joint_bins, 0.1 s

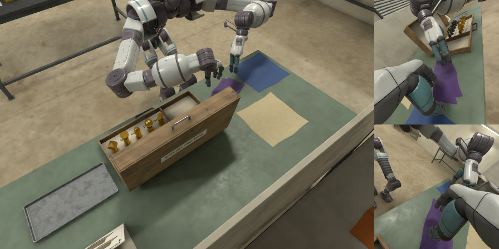R joints 115 45 -66 107 114 -82 -48, 643 -76 109, 1 0 -100, -35 94 0, 59, tips 22 18 153, 30 98 155, 6 98 155. L joints 110 56 -62 129 76 -71 23, 625 96 110, 4 -2 -100, -67 74 -4, 58, tips 21 -19 153, 30 -97 155, 6 -98 154. Torso joints 277. Base. Camera 1421 -769 1056, -51 33 -79, 58 81 -4

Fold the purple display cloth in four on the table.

130 131 126 128 129 130 129 126 128 128 128 128 128 128 128 128 128 129 127 128 124 137 126 117 126 128 128 128 128 128 128 128 128 128 129 128 128 128
